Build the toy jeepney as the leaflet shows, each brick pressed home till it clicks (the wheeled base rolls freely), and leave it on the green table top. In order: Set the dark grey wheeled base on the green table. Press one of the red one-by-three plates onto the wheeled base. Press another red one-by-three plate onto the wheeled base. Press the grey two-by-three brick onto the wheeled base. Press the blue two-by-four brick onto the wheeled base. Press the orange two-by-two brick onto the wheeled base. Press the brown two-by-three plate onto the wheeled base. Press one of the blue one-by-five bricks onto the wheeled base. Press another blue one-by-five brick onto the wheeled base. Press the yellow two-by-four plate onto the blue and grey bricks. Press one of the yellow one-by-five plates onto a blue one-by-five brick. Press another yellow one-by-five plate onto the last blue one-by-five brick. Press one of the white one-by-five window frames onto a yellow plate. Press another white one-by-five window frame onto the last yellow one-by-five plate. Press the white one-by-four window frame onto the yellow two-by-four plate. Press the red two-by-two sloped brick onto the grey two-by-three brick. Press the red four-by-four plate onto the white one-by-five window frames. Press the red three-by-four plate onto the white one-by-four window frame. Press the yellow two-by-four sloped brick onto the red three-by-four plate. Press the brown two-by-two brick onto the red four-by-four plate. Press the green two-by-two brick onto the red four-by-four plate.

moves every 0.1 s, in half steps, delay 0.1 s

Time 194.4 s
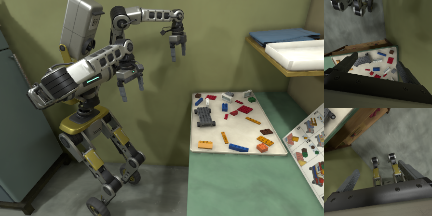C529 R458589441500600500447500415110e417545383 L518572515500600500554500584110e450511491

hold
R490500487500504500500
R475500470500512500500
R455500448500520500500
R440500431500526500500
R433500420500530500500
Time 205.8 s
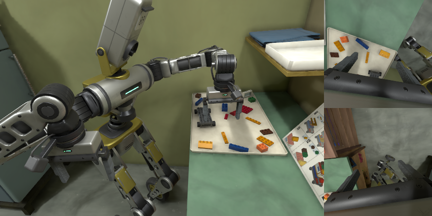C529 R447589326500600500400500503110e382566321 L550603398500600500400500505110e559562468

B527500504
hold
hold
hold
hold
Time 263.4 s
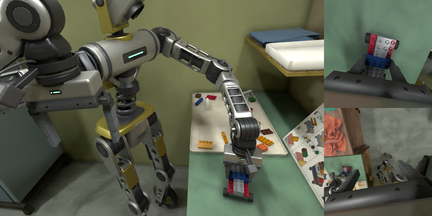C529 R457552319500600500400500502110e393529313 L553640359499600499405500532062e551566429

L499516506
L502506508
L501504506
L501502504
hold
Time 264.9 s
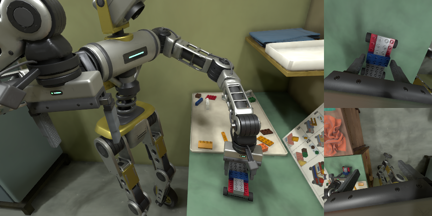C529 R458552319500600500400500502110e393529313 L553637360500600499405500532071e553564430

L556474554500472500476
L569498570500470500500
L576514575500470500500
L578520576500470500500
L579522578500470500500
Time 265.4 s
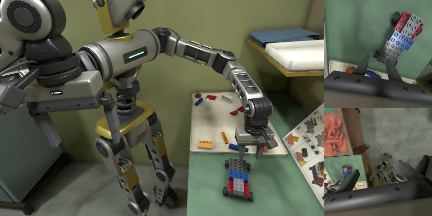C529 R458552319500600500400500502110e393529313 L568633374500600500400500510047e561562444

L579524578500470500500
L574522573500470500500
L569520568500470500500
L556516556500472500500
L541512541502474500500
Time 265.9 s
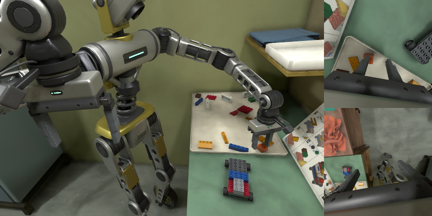C529 R458552319500600500400500502110e393529313 L590639396500600500402500479047e564562459

L523508522502482500500
L510502508500492500500
L502500502
hold
hold
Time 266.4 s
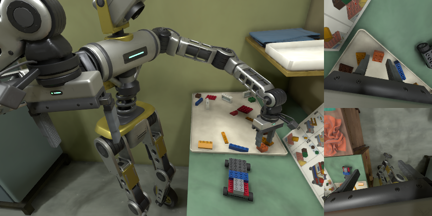C529 R458552319500600500400500502110e393529313 L594640400500600500405500468047e564563461

L500510500
L500520500500502500500
L500528500
L500528500
L500522500
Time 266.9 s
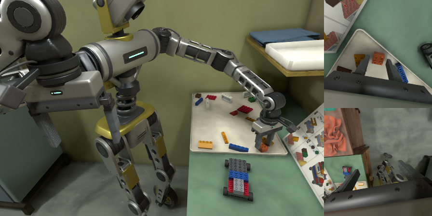C529 R458552319500600500400500502110e393529313 L594644400500600500405500469047e563564460

L500512500
hold
L500502500
L500502500500500500460
L500500500500500500460
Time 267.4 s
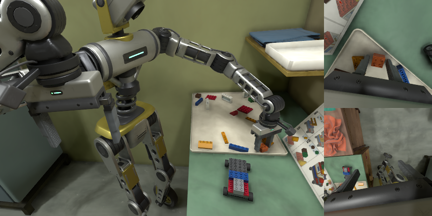C529 R458552319500600500400500502110e393529313 L594647400500600500405500469047e563566459

L500498500500500500465
hold
hold
hold
L502486500
L498470498500502500500
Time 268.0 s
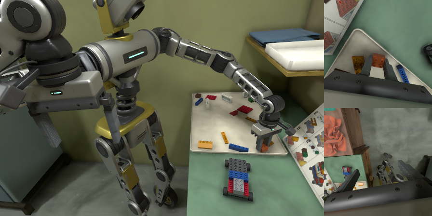C529 R458552319500600500400500502110e393529313 L594647400500600500405500469030e563566459

L480454484500514500500
L461450467500524500500
L443456450500528500500
L429468441500530500500
L422476436500530500500
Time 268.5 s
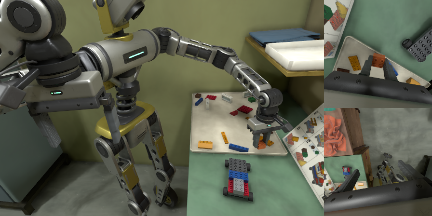C529 R458552319500600500400500502110e393529313 L585635392500600500401500486030e564562459

L422480436500530500500
L424482436500530500500
L424484436500530502500
L429492441500530502500
L438500447500528500500
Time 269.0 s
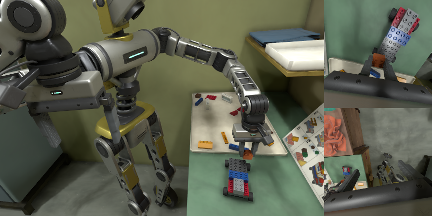C529 R458552319500600500400500502110e393529313 L564630375500600500401500514030e562561447

L458512464500526500500
L476520480500522500500
L490516492500514500500
hold
hold
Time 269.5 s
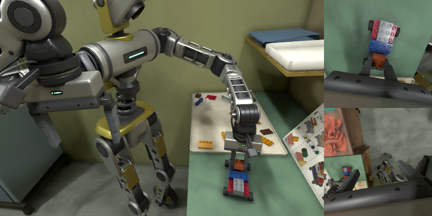C529 R458552319500600500400500502110e393529313 L556633368500600500405500532030e558563438

hold
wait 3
L500512502
L500524502500498500500
L500526498
L499520496
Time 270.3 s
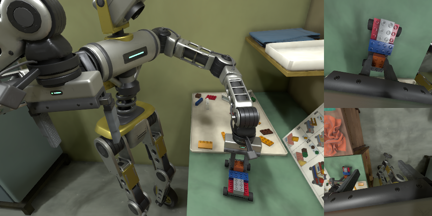C529 R458552319500600500400500502110e393529313 L556636368500600501405500532030e557564438

L497514496
L500510498
L502506500
L502506500
L500516500
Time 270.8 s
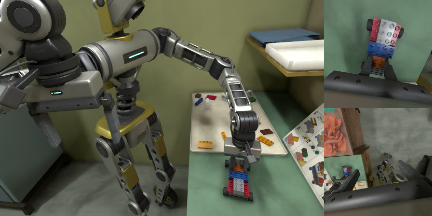C529 R458552319500600500400500502110e393529313 L556639367500600500405500532030e556565437

L496530503
L497528505500500500500
hold
L499516506
L501506506
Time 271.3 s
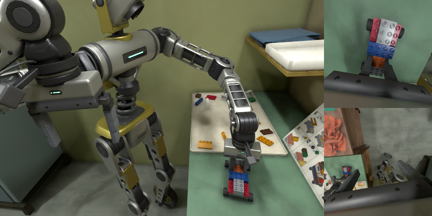C529 R457552319500600500400500502110e393529313 L556640367500600500405500532030e556566436

L501502504
hold
hold
L500502500
L500502500500500500510
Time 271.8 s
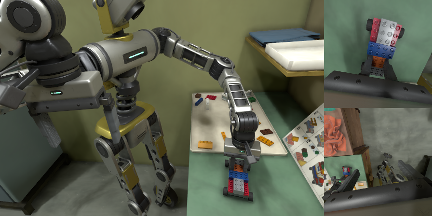C529 R458552319500600500400500502110e393529313 L556640367500600500405500532030e556566437

L500502500500500500509
hold
hold
L500496500
L500478500
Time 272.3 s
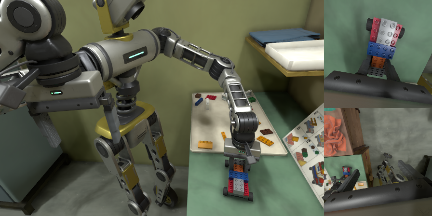C529 R458552319500600500400500502110e393529313 L556640367500600500405500532039e556566437

L505460503500502500500
L521454522500516500500
L542464547500530500503
L562484567500538500500
L571502578500540502500
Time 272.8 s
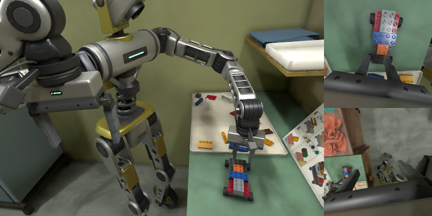C529 R458552319500600500400500502110e393529313 L561632372500600500409500542041e561561443

L573510581500538502500
L573514581500538500500
L573516581500538500500
L573516581502538500500
L573514581500540500500
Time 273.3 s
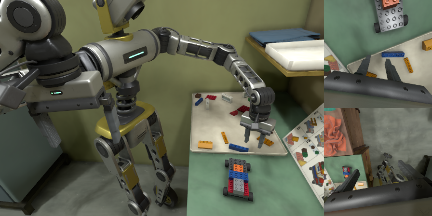C529 R458552319500600500400500502110e393529313 L582634396500600500433500574042e566559462

L573514581500540500500
L573514581500538500500
L571516580500538500500
L567514572500540500500
L560512566502540500500
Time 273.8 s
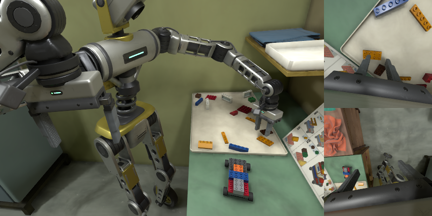C529 R458552319500600500400500502110e393529313 L601638418499600500463500593042e566557474

L545508550500536498500
L531506533500530498500
L516504517500518500500
hold
hold
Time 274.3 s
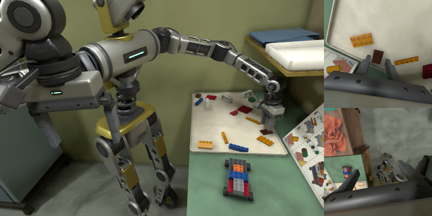C529 R458552319500600500400500502110e393529313 L610640427500600500487500599042e565558477

hold
L500508500
L500518500
L498528500
L500528500
L500522498500502500500
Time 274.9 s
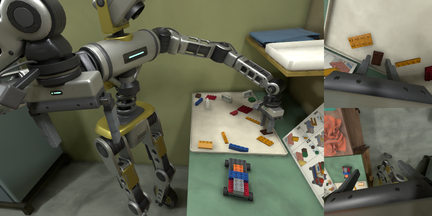C529 R458552319500600500400500502110e393529313 L610643427500600500487500599042e565559475

L500514500
hold
hold
L500500498500500500460
L500500500500500500460
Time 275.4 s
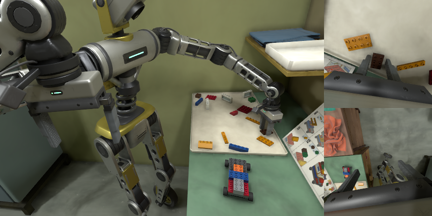C529 R458552319500600500400500502110e393529313 L610647427500600500488500599042e565561474

L500500500500500500476
hold
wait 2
L500484500
L497466496500496500500
L482454481500484500500
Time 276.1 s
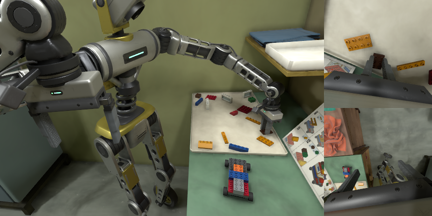C529 R458552319500600500400500502110e393529313 L610647427500600500488500599024e565561474

L462452463500470500500
L446460443500462500500
L434474434500460500500
L426484427500462500500
L426486427500462500500
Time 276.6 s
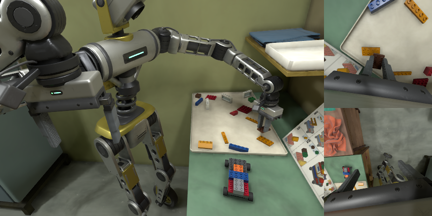C529 R458552319500600500400500502110e393529313 L599635416500600500463500593024e566556476

L428486427500460502500
L428486427500460502500
L429488429500462500500e500500451
L429488429500462500500
L428486427500460500500
